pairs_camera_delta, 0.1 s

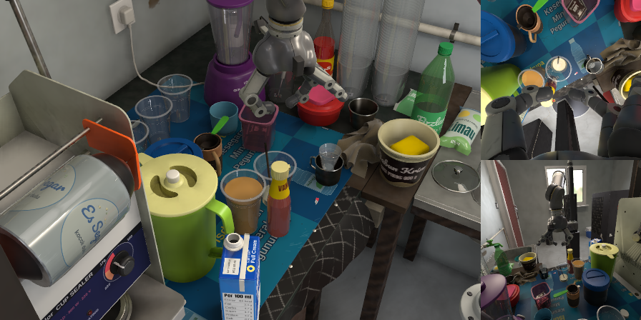R 79 -103 1057, 0 71 71, 92 -29 28, 25, tips 0 -25 158, 30 124 157, 0 23 160, -30 125 157. Camera 900, -3 -74 -67

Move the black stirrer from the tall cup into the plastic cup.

position x=+18 y=-1 z=-31 rotation rx=-0.4 ry=+0.3 rz=-0.3 grip=+1 thumb thumb_x=+0 thumb_y=+0 thumb_z=+1 index index_x=+0 index_y=+0 index_z=+0 middle middle_x=+0 middle_y=+0 middle_z=+0 ring ring_x=+0 ring_y=-1 ring_z=+0
